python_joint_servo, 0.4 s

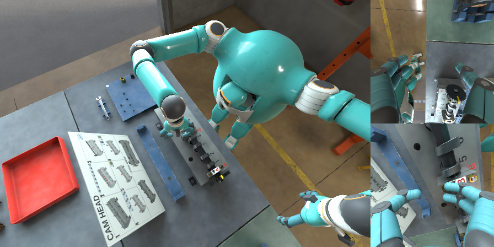R joints 99 47 -64 101 98 -98 -69, 442 -74 156, 0 0 -100, -81 58 0, 40, tips 0 -29 130, 12 29 131, -12 27 131. L joints 121 100 -94 109 -68 96 18, 386 390 228, -1 1 -100, 97 -26 -1, 95, tips 0 57 145, 12 -56 146, -12 -56 147. Torso joints 471. Base. Camera 597 123 822, -29 -29 -91, -68 73 -1
right.servo_j([1.733, 0.829, -1.126, 1.757, 1.715, -1.713, -1.204])
right.gripper.move(0.040)
right.move_thumb(0.000, -0.029, 0.130)
right.move_index(0.012, 0.029, 0.131)
right.move_middle(-0.012, 0.027, 0.131)
left.servo_j([2.115, 1.740, -1.642, 1.895, -1.182, 1.677, 0.311])
left.gripper.move(0.095)
left.move_thumb(0.000, 0.057, 0.145)
left.move_index(0.012, -0.056, 0.146)
left.move_middle(-0.012, -0.056, 0.147)
torso.move(0.471)
base.move(0.000, 0.000, 0.000)

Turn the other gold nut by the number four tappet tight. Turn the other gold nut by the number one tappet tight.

right.servo_j([1.756, 0.817, -1.110, 1.778, 1.740, -1.731, -1.169])
right.move_thumb(0.000, -0.029, 0.129)
